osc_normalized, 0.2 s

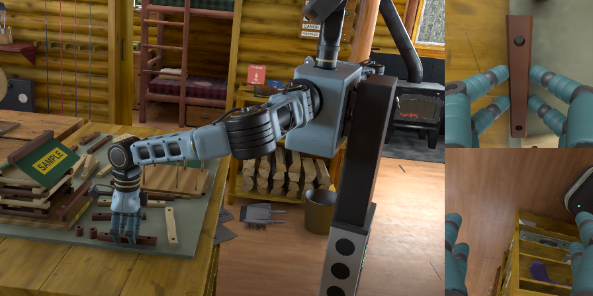R 232 -647 135, 0 0 -100, -59 81 0, 112, tips 19 -66 131, 19 66 131, -19 66 131, -19 -66 131. L 366 528 36, 0 0 -100, 37 -93 0, 16, tips 19 16 130, 19 -16 130, -19 -16 130, -19 17 130. Base. Camera -208 1324 629, 37 -87 -34, -91 -42 8

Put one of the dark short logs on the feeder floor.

[0.000, 0.000, 0.000, 0.000, 0.000, 0.000, -1.00, 0.000, 0.000, 0.000, 0.000, 0.000, 0.000, 0.000, 0.000, 0.000, 0.000, 0.000, 0.000, 0.054, -0.168, 0.168, 0.000, 0.002, -0.013, 0.98, 0.000, 0.000, 0.000, 0.000, 0.000, 0.000, 0.000, 0.000, 0.000, 0.000, 0.000, 0.000, 0.000, 0.000, 0.000]
